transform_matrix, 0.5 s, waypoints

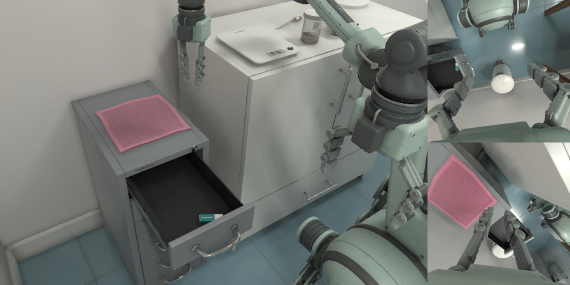R 369 -575 791, 0 0 -100, -56 83 0, 26. L 407 -4 870, 0 0 -100, 0 100 0, 116. Camera 809 192 1283, -43 -64 -63, -84 54 2
right matrix: -0.830 -0.558 0.002 0.369 -0.558 0.830 0.001 -0.575 -0.003 0.000 -1.000 0.791; gripper: 0.026
left matrix: -1.000 0.000 0.000 0.407 0.000 1.000 -0.002 -0.004 0.000 -0.002 -1.000 0.870; gripper: 0.116

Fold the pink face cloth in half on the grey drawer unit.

right matrix: -0.385 -0.923 -0.002 0.379 -0.923 0.385 0.004 -0.634 -0.003 0.004 -1.000 0.750
left matrix: -1.000 0.000 -0.001 0.407 0.000 1.000 -0.001 -0.004 0.001 -0.001 -1.000 0.870
